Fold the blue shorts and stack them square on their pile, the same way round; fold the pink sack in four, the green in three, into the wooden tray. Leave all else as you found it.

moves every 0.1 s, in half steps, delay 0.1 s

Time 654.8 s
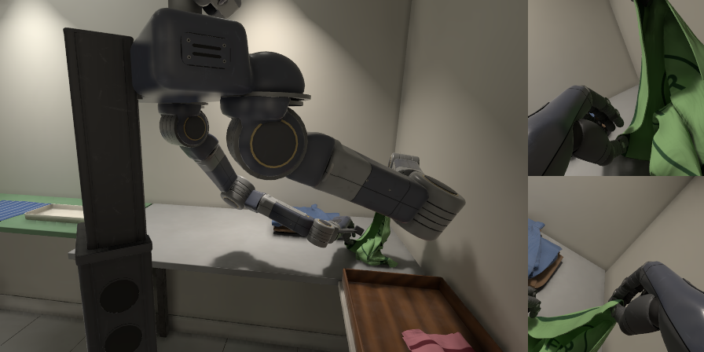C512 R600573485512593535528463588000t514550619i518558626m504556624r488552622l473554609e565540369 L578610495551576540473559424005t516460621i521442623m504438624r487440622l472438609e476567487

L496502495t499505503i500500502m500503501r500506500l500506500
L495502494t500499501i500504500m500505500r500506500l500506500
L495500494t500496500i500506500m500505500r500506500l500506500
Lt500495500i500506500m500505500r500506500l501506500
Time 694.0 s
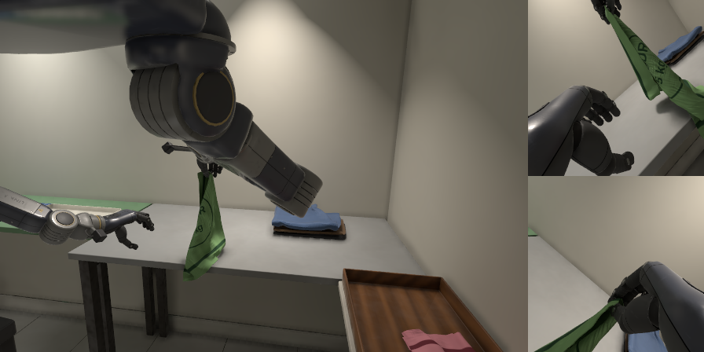C512 R451554491496588547494453588000t515551619i519558626m503555624r488551622l473552609e512539393 L404598466534580550455560434054t515488624i521419625m504419625r487418621l472416609e311534401

hold
hold
R501498502
R502498506
R501498509
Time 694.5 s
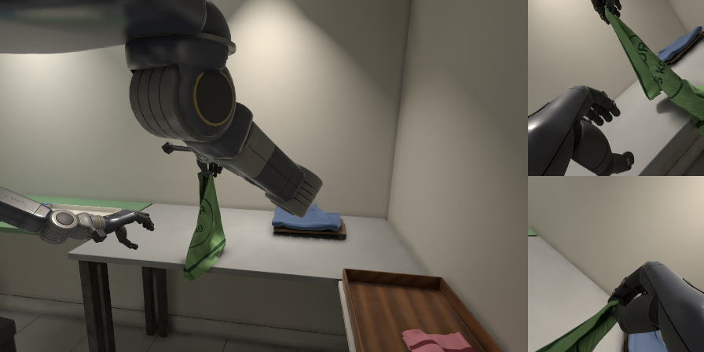C512 R451554491496588547494453588000t515551619i519558626m503555624r488551622l473552609e512539393 L404598466534580550455560434054t515488624i521419625m504419625r487418621l472416609e311534401

R504498512
R505498516
R504498519
R503500520502500499500e496486515
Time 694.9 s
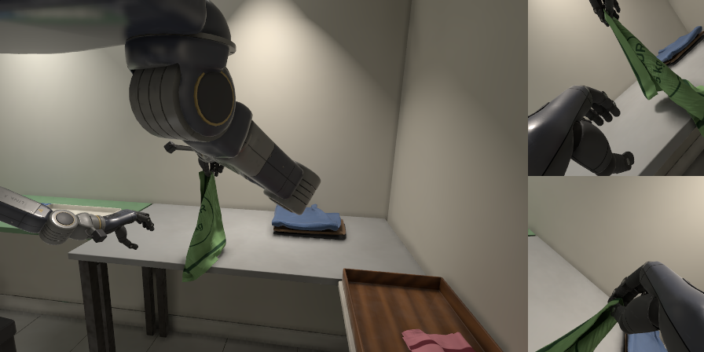C512 R451554496496588547494453588000t515551619i519558626m503555624r488551622l473552609e511538395 L404598466534580550455560434054t515488624i521419625m504419625r487418621l472416609e311534401

R504500522
R505498521
R505498521
R504500519
